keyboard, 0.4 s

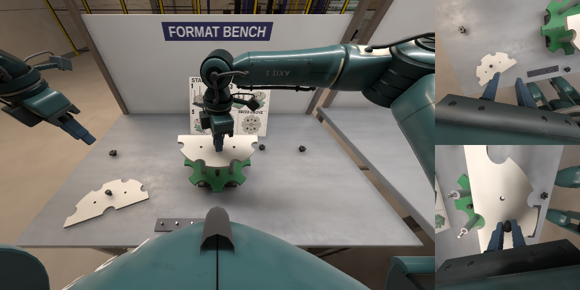R 1 306 308, 0 100 0, 26 0 -97, 17. L -328 234 264, 6 99 13, 91 0 -42, 35. Base. Head 0 45. Camera 543, 0 71 71, 100 0 0

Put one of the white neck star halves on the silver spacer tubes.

R> f9 x17
